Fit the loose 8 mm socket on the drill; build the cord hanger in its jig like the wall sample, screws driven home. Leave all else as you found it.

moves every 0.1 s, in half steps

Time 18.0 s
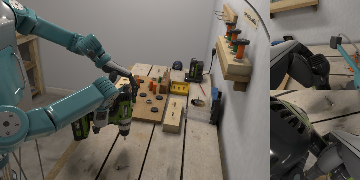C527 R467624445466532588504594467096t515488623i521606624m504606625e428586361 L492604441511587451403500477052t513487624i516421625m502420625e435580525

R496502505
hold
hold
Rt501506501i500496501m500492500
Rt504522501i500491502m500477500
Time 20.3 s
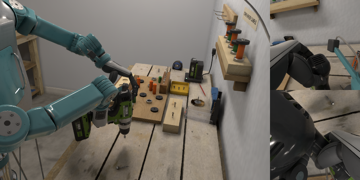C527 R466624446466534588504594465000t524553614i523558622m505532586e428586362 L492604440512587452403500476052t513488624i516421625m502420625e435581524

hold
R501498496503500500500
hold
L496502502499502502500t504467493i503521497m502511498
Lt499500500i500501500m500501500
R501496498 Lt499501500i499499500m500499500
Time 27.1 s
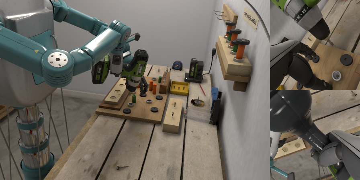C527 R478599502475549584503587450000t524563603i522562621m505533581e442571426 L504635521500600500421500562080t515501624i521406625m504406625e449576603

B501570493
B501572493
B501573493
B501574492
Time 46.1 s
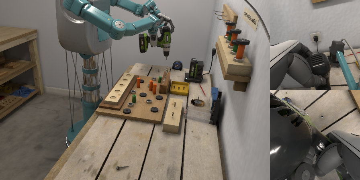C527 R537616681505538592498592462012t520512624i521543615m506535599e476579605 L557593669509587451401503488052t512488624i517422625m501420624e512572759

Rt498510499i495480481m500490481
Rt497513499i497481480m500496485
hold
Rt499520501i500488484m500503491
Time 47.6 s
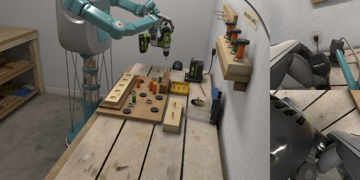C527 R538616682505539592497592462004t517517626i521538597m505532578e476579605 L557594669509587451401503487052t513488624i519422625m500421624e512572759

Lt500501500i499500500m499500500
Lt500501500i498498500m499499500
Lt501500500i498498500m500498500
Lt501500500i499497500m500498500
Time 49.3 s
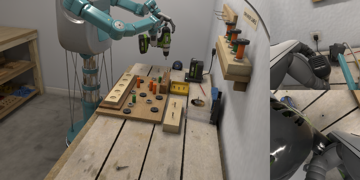C527 R537616682505536593497593464003t516518626i521539597m505532577e476580605 L557593670506587451401500487080t515501624i521405625m504406625e512572759

L495460525
L494450536
L499468558507510498500
R497494497 L505500576514522496500
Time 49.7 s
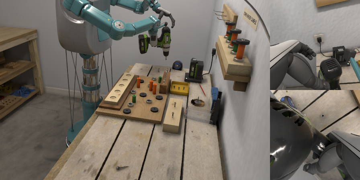C527 R537616682505536593497593464003t516518626i521539597m505532577e476580605 L557585680505588453400502492080t515501624i521405625m504406625e511567765

R492494494493498499500 L509546574518534494500e458484579
R489492488492498501500 L507582560522542492500
R485492480490498502500 L504604542525546492500
R483492476490496502500 L498612527526546490500
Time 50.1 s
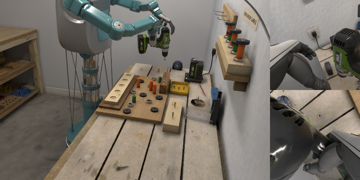C527 R535616679502539592496592462003t516518626i521539597m505532577e475580603 L558603692498595468403506523080t515501624i521405625m504406625e503566778

R477494471489494504500 L493616512526546490500
R474492468489494504500 L488616498526546490500
R473492467489496504500 L484612484525546492500
R475492467489496504500 L480606473523544491500
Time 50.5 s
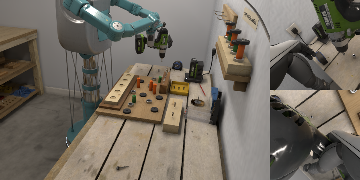C527 R530616673498542591493590458003t516518626i521539597m505532577e474580598 L556627691497599487416504554080t515501624i521405625m504406625e502572776

R477494471489494504500 L480590465520538491500e515526460
R480492473489494504500 L481574466519532492500
R484492479490496502500 L486552473514524496500
R487492484492498501500 L488534480508516496500
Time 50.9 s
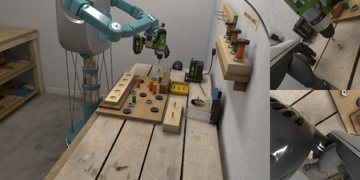C527 R526616668493545589491589455003t516518626i521539597m505532577e473580595 L553641686499600498429501570080t515501624i521405625m504406625e505577768

R492494491 L493516489
R495494496 L497504497501502498500
hold
hold
hold
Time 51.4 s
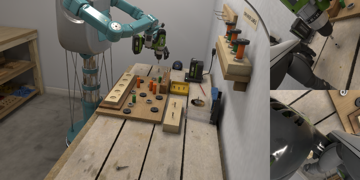C527 R525616667493545589490588454003t516518626i521539597m505532577e472580594 L552643685500600500431500573080t515501624i521405625m504406625e505578766

R501496498 L498518499t500495500i500506500m500506500
R504502498493504496500 L498536499t500489500i500511500m500511500
R507510498491506495500 L497548500t500488500i500512500m500512500
R507516498491506495500 L499544502t500497500i501500500m500502500
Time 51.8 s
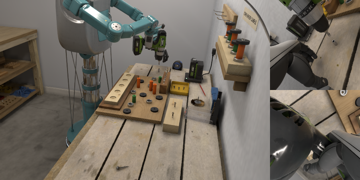C527 R526618667495546589489588453003t516518626i521539597m505532577e472580594 L552649684500600500431500573061t515492625i521415625m504416625e504581765

R504522498 L499528502t501486499i500509500m500505500
R501522498 Lt500499500i500503500m500502500
R500516497 Lt500497500i500505500m500504500
R500506497 Lt500485498i500510499m500507499
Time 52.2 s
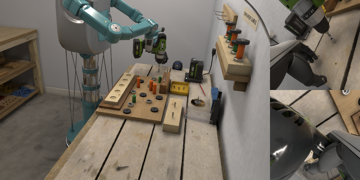C527 R527624667496547588489588453003t516518626i521539597m505532577e471582595 L552653684500600500431500573050t515486624i521421625m504420625e503583764

R498500499 Lt499500500i500501500m500502500
Lt500503500i500498500
hold
hold
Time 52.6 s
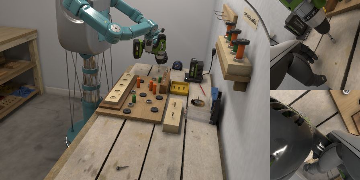C527 R527625667496547588489588453003t516518626i521539597m505532577e471583596 L552653684500600500431500573048t515484624i521421625m504421625e503583764

hold
L505498497500508500500
L514498493500518500500
L526500488500532500500
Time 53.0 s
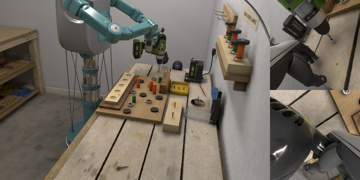C527 R527625667496547588489588453003t516518626i521539597m505532577e471583596 L554653683500600500438500578049t515485624i521421625m504421625e505581763

L536500485502546501500
L544498482500552500500
L545496477498552499500
L540498473498552499500
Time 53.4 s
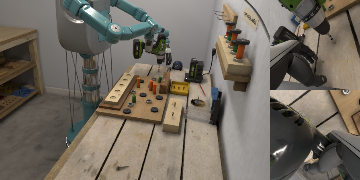C527 R527625667496547588489587453003t516518626i521539597m505532577e471583596 L563653679500600500470500595049t515485624i521421625m504421625e511578752

L536498472500552500500
L530498476500546500500
L522498482500534497500
L513500490500520497500
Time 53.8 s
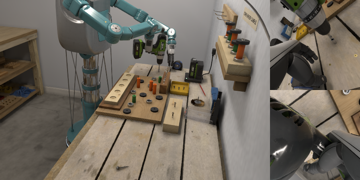C527 R527625667496547588489588453003t516518626i521539597m505532577e471583596 L569653674500600499497501600049t515485624i521421625m504421625e513579730

L504500498501510498500
hold
hold
hold
R499496502494502495500
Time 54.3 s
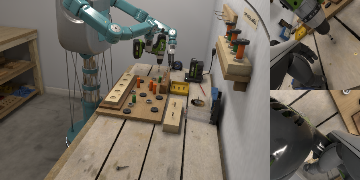C527 R527625667496547588489588453003t516518626i521539597m505532577e471583596 L569653674500600500501500600049t515485624i521421625m504421625e513578725

R497498503492502494500
R497500503
hold
R498496499
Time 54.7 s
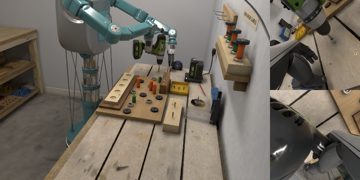C527 R527626668498548588490587452003t516518626i521539597m505532577e471583596 L569653674500600500501500600049t515485624i521421625m504421625e513578725

hold
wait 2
R500494497
R500496497
hold
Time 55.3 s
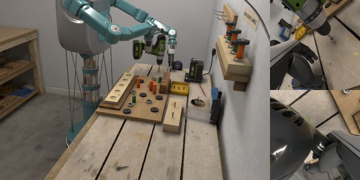C527 R527626668498548588490587452003t516518626i521539597m505532577e471583596 L570653674500600500501500600049t515485624i521421625m504421625e513578725

R498496499
R498498499
hold
R498496499494500498500
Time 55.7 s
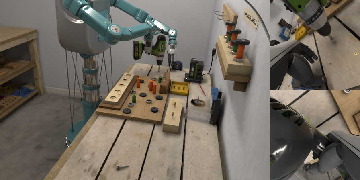C527 R526627668498548588490587452003t516518626i521539597m505532577e470584596 L570653674500600500501500600049t515485624i521421625m504421625e513578725

hold
hold
R500496497494500501500
hold
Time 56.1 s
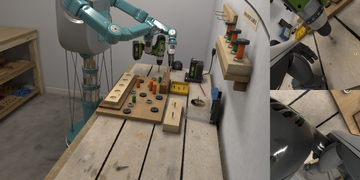C527 R526627668497548588490587452003t516518626i521539597m505532577e471584596 L569653674500600500501500600049t515485624i521421625m504421625e513578725

R500498497495500503500
hold
hold
R497498497496500502500
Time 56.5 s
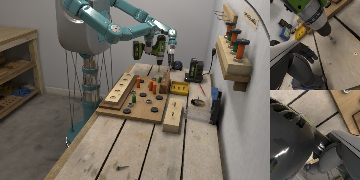C527 R526627668497548587489587452003t515518626i520539597m505533578e471583596 L569653674500600500501500600049t515485624i521421625m504421625e513578725

hold
hold
L500500500
hold
hold
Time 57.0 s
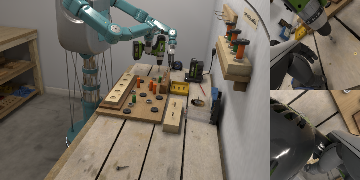C527 R526627668497548588489587452003t515518626i520539597m505533578e471584596 L569653674500600500501500600049t515485624i521421625m504421625e513578725

R500500497495500503500
hold
R500502497495500506500
R500504497497500510500
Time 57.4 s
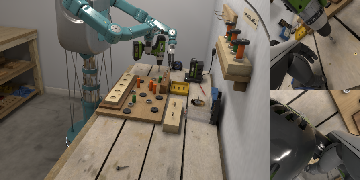C527 R526628668496549587488586451003t514518626i520539597m505533578e471583597 L569653674500600500501500600049t515485624i521421625m504421625e513578725

R500508497497500510500
R500510497497500510500
R498510499498500512500
R500512497498500512500
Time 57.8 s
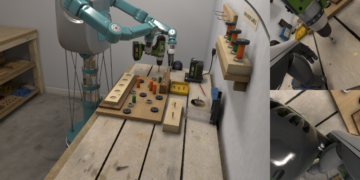C527 R526628668494549587486586451003t513518626i520538597m505533578e472583598 L569653674500600500501500600049t515485624i521421625m504421625e513578725

R500514497497500513500
R500516497499500514500
hold
hold
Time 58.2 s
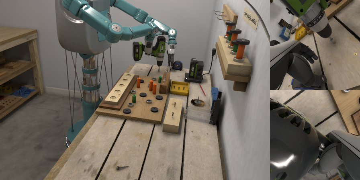C527 R526629668494549587485585450003t512518626i520538597m505533578e472583599 L569653674500600500501500600049t515485624i521421625m504421625e513578725

R498506499499502504500
R498502499498502499500
R500496500499500494500
R503488500499500494500
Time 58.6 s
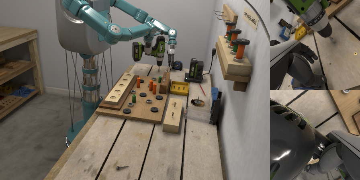C527 R526629667497550587489586450003t514518626i520538597m505533578e471584597 L569653674500600500501500600049t515485624i521421625m504421625e513578725

R502476501499500494500e503488490
R502466501e508482491
R500462503e508482494
R500466500e508484496
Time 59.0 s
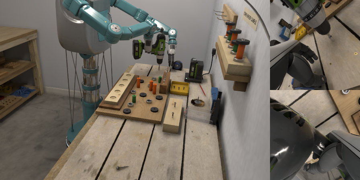C527 R526625668498549587490587451002t516519626i521539597m505533578e471583595 L570653674500600500501500600049t515485624i521421625m504421625e513578725

R501476498
R500486497
hold
hold
hold
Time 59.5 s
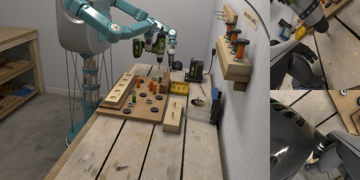C527 R526623668498548588490587452002t516519626i521539597m505533578e471582595 L570653674500600500501500600049t515485624i521421625m504421625e513578725

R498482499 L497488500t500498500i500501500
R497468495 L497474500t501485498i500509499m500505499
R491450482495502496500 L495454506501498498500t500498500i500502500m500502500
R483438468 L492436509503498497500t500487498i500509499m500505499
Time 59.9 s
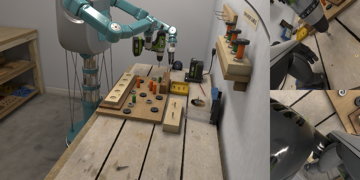C527 R526619666498548588489587452002t516519626i521539597m505533578e471581593 L569648675501600500501500600037t516477624i521426625m504424625e514577732

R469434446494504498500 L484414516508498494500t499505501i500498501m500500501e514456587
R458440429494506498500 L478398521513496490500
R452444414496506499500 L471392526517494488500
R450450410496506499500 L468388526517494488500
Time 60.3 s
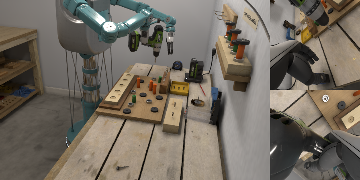C527 R518607653502548588487587452000t517524626i520537596m505533579e465578579 L566628679508599509497491600042t515481624i521425626m504424626e517565750

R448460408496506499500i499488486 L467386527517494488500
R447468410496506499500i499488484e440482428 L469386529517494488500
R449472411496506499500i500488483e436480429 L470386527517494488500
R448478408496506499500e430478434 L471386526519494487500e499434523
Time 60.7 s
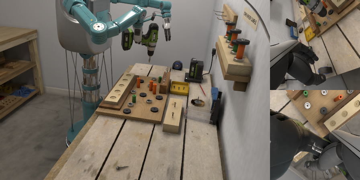C527 R509601637505548587485587453000t517526626i521538595m505533579e452576564 L561607685515597521492480598043t515482624i521424626m504424626e517552760

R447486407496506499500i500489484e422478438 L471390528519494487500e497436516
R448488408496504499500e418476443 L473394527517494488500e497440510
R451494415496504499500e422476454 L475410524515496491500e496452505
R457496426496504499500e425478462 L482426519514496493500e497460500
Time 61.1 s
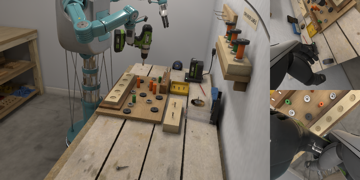C527 R497599616509548587482587454000t518526626i521538593m505533579e435572552 L555582691524591534485468594043t515482624i521424626m504424626e516540763

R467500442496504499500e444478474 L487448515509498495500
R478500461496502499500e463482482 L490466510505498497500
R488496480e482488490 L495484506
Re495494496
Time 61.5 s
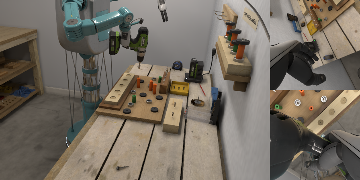C527 R492600607511548587480587455000t518526626i521538593m505533579e426569549 L553575694526588539482465592043t515482624i521424626m504424626e515536763

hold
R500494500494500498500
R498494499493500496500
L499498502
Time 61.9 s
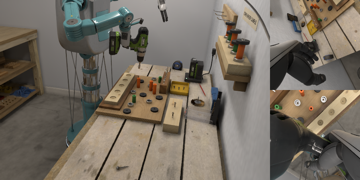C527 R492600607511548587481587454000t518526626i521538593m505533579e426569549 L553574694526588539482464592043t515482624i521424626m504424626e515536763

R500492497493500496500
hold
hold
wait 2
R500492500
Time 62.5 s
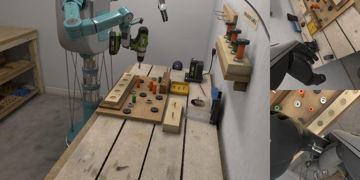C527 R492600607511549586481586453000t518526626i521538593m505533579e426569549 L553574694526588539482464592043t515482624i521424626m504424626e515536763

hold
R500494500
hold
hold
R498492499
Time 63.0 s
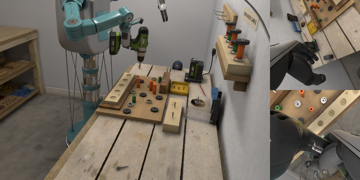C527 R492601607511549586481586453000t518526626i521538593m505533579e426569549 L553574694526588539482464592043t515482624i521424626m504424626e515536763

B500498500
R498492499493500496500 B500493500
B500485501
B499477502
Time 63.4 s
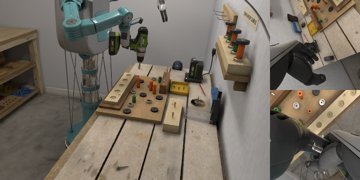C527 R491600604511550586481586452000t518526626i521538593m505533579e426569546 L552574690526589539482465592043t515482624i521424626m504424626e514536760

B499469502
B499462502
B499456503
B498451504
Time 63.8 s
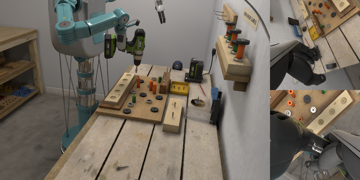C527 R486600587510550586482586452000t518526626i521538593m505533579e422569531 L546574675525588539482465592043t515482624i521424626m504424626e509536746

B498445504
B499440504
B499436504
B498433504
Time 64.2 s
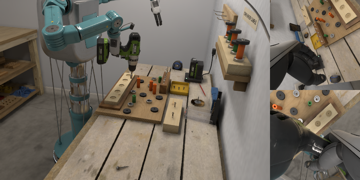C527 R479601563509550586482586452000t518526626i521538593m505533579e415569506 L538574651525588540480465591043t515482624i521424626m504424626e499536723

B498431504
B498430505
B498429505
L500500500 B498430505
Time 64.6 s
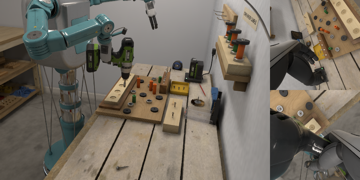C527 R470600534508550586483586452000t518526626i521538593m505533579e408569477 L528574623524588540479465591043t515482624i521424626m504424626e489536695

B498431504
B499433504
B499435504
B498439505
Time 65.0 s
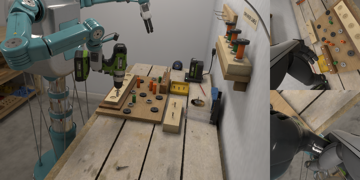C527 R463601507507550586484586452000t518526626i521538593m505533579e401569449 L520574597524588540478464591043t515482624i521424626m504424626e479536667

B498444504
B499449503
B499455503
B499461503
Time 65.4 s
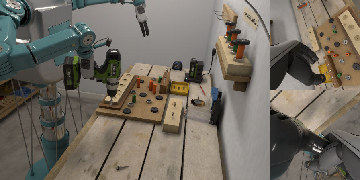C527 R457601487506550587484586452000t518526626i521538593m505533579e396569427 L513574577523588541477464591043t515482624i521424626m504424626e472536646

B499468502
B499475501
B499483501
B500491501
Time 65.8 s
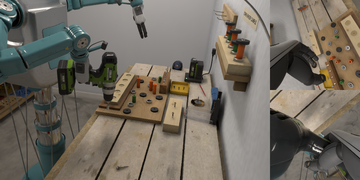C527 R455601478505550587484586452000t518526626i521538593m505533579e393569416 L510574568523588541477464590043t515482624i521424626m504424626e468536636

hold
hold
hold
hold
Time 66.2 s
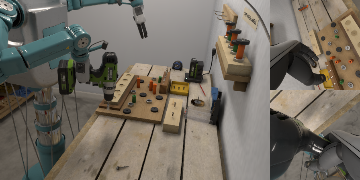C527 R455600478505550587484586451000t518526626i521538593m505533579e393569416 L511574569523588541477465590043t515482624i521424626m504424626e468536635

hold
hold
hold
Rt499499500i500489485
